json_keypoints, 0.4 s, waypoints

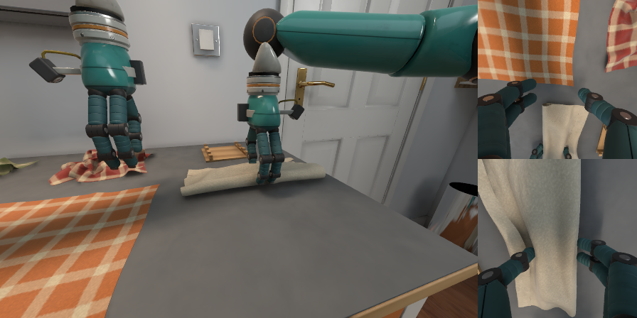R 503 -130 208, 1 0 -100, -100 -5 -1, 57, tips 0 -40 145, 12 35 146, -12 35 146. L 492 101 268, 1 0 -100, 100 6 1, 59, tips 0 39 146, 12 -37 146, -12 -38 147. Base. Head -12 20. Camera 190 -19 352, 92 -20 -34, -21 -98 0
{"right": {"points": [502.5, -130.3, 328.0, 541.9, -128.2, 208.3, 464.5, -132.1, 207.8], "thumb": [0.0, -39.6, 145.2], "index": [11.5, 34.7, 146.1], "middle": [-11.5, 35.2, 146.2]}, "left": {"points": [491.0, 101.1, 387.8, 531.7, 103.1, 268.2, 452.7, 98.7, 267.4], "thumb": [0.0, 38.7, 145.8], "index": [11.5, -37.4, 146.4], "middle": [-11.5, -37.6, 146.5]}, "base": [0.0, 0.0, 0.000], "head": [-0.211, 0.351]}

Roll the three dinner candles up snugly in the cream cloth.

{"right": {"points": [502.7, -130.3, 333.3, 525.9, -129.0, 213.4, 480.8, -131.3, 213.1], "thumb": [0.0, -20.5, 142.2], "index": [11.5, 21.6, 144.1], "middle": [-11.5, 21.2, 144.3]}, "left": {"points": [490.9, 101.0, 387.8, 532.0, 103.1, 268.2, 452.3, 98.6, 267.4], "thumb": [0.0, 39.1, 145.8], "index": [11.5, -37.8, 146.5], "middle": [-11.5, -38.4, 146.4]}, "head": [-0.209, 0.351]}
